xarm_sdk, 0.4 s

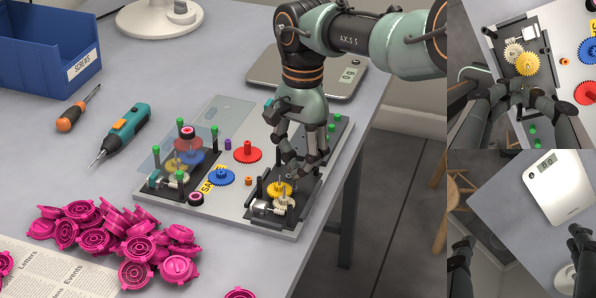R 622 -18 216, 0 0 -100, 0 100 0, 126, tips 0 -75 146, 12 74 147, -12 74 147. L 266 364 58, -6 8 -99, 98 21 -5, 0, tips 0 7 145, 12 -6 147, -12 -4 146. Base. Camera -415 923 735, 69 -43 -59, -55 -83 -4
right.set_servo_cartesian([621.7, -17.8, 216.1, -179.9, -0.2, 180.0])
right.set_gripper_position(850)
right.move_thumb(0.0, -74.9, 145.6)
right.move_index(11.5, 73.6, 146.7)
right.move_middle(-11.5, 73.6, 146.7)
left.set_servo_cartesian([266.3, 364.3, 58.5, -177.3, -5.4, 101.8])
left.set_gripper_position(0)
left.move_thumb(0.0, 7.4, 145.1)
left.move_index(11.5, -6.1, 146.5)
left.move_middle(-11.5, -4.3, 145.5)
base.move(0.0, 0.0, 0.0)

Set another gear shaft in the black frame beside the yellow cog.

right.set_servo_cartesian([621.7, -17.9, 216.3, -179.9, -0.1, 180.0])
left.set_servo_cartesian([265.3, 364.5, 57.4, -177.3, -5.3, 101.8])
left.move_thumb(0.0, 5.2, 143.4)
left.move_index(11.5, -2.6, 145.1)
left.move_middle(-11.5, -3.7, 145.3)
base.move(0.1, 0.0, 0.0)
